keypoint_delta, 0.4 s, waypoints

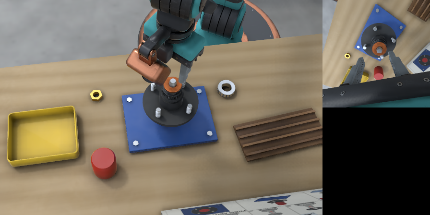R 48 692 494, -1 100 1, 81 1 -59, 56. Base. Camera 909, 4 87 50, 100 -4 0

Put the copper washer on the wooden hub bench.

R508546498506500503499498494 B500500500
